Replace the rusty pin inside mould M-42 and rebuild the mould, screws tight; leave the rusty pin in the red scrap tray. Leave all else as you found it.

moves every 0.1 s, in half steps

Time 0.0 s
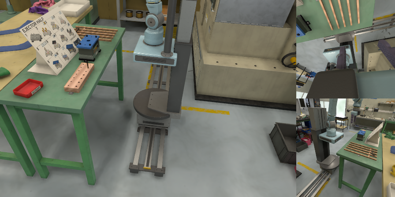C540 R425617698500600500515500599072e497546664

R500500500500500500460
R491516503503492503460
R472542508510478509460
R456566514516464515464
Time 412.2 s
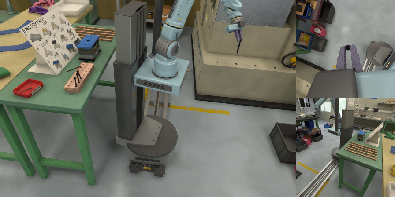C540 R641635549524574437406501465011e563550565

B500500471
B500500467
B500500463
B500500460
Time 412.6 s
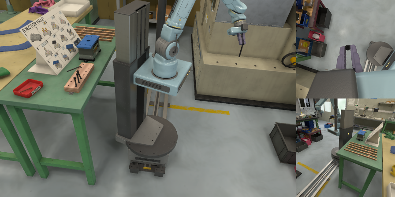C540 R640635536517574435403501475011e565550560

B500500457
B500500453
B500500450
B500500446
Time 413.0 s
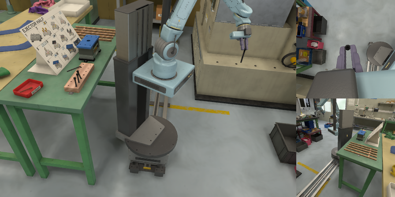C540 R637635519508574433401501489011e566550554

B500500443
B500500441
B500500438
B500500435
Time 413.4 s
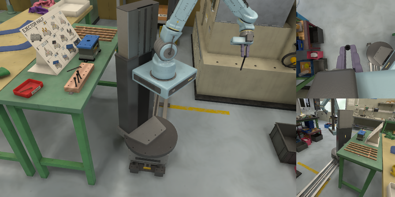C540 R629635497495574433400501508011e566550546

B500500432
B500500430
B500500428
B500500425
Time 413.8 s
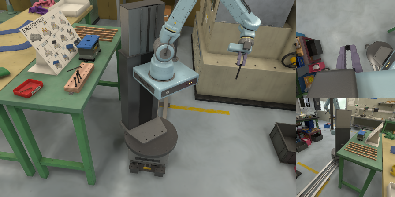C540 R616635475481574435404501529011e564550536

B500500424
B500500422
B500500420
B500500419
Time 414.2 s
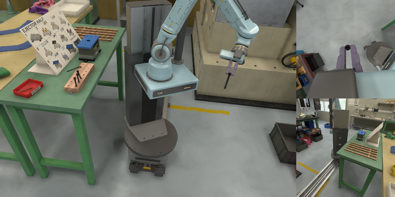C540 R595635454466574442414501551011e559550525

B500500418
B500500416
B500500415
B500500415
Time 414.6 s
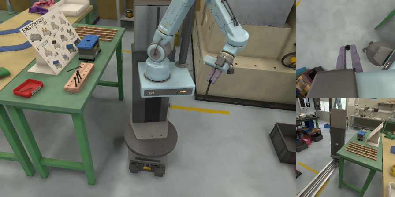C540 R568635438452574452430501571011e552550516

B500500414
B500500414
B500500412
B500500413
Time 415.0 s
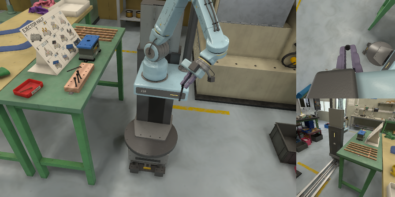C540 R537635429441574467452501587011e542550509

B500500413
B500500414
B500500414
B500500414
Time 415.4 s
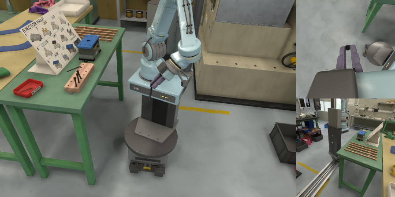C540 R504635429435574483476501597011e531550504

B500500416
B500500416
B500500417
B500500419
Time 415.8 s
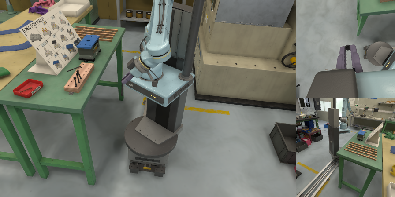C540 R474635436432574501501501600011e519550503

B500500420
B500500421
B500500424
B500500426
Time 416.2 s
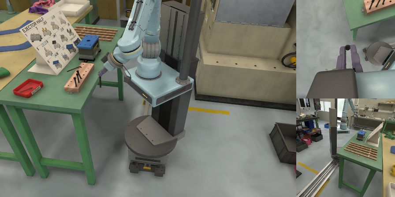C540 R449635450435574517525501597011e508550504

B500500428
B500500430
B500500432
B500500435
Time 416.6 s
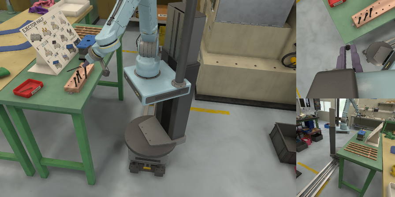C540 R429635467440574530545501589011e498550508

B500500438
B500500441
B500500443
B500500446
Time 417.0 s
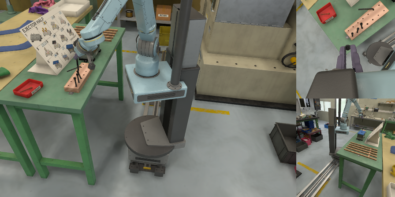C540 R416635485446574540560501580011e491550512

B500500450
B500500454
B500500456
B500500460
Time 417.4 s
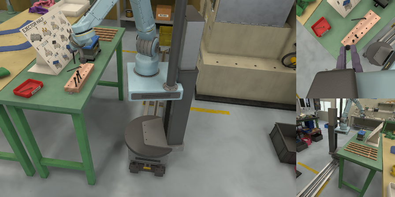C540 R408635500452574548571501571011e486550517

B500500464
B500500467
B500500471
B500500474
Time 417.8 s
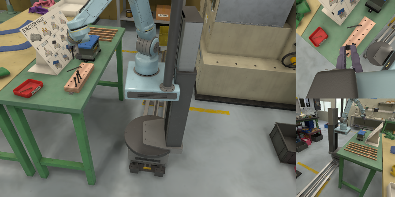C540 R404635511457574552577501563011e483550521

B500500479
B500500482
B500500486
B500500490
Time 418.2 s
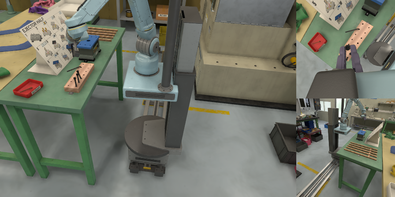C540 R402635517460574554581501559011e481550523

B500500494
hold
hold
hold
B500497500
